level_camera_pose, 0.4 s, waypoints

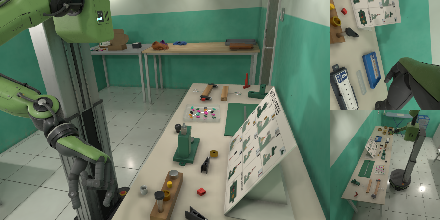R -172 355 360, 3 74 -67, 100 -6 -2, 31, tips 15 15 124, 15 78 125, 6 44 75, -10 40 66. Base. Camera 574, -2 41 91, 100 6 0
R457589340503574433600494498031t500500500i500500500m500500500r500500500 B500500500

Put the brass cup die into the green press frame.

R457588340503574433600494498031m500500499r500500499 B442496590
